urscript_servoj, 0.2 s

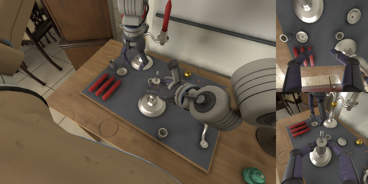R joints 92 -1 -92 114 -54 -43 -136, 352 135 173, 44 66 -61, 83 -55 0, 18, tips 0 -19 145, 0 15 146. L joints 120 31 -120 101 -71 21 -113, 410 271 140, 0 0 -100, 0 -100 0, 46, tips 0 32 146, 0 -31 146. Torso joints 450. Base. Head 33 56. Camera 86 41 527, 47 30 -83, 54 -84 0
servoj([1.6114, -0.0108, -1.6012, 1.9889, -0.9431, -0.7455, -2.3694]) # right
rq_move(219) # right
set_thumb([0.000, -0.019, 0.145]) # right
set_index([0.000, 0.015, 0.146]) # right
servoj([2.1004, 0.5491, -2.1027, 1.7642, -1.2376, 0.3583, -1.9784]) # left
rq_move(161) # left
set_thumb([0.000, 0.032, 0.146]) # left
set_index([0.000, -0.031, 0.146]) # left
set_torso([0.450])
set_base([0.000, 0.000, 0.0000])
set_head([0.5756, 0.9745])

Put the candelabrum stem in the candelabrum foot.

servoj([1.5352, 0.0070, -1.6661, 1.9703, -0.8288, -0.8013, -2.4903]) # right
rq_move(249) # right
set_thumb([0.000, -0.009, 0.141]) # right
set_index([0.000, 0.001, 0.140]) # right
rq_move(160) # left
set_head([0.5734, 0.9743])
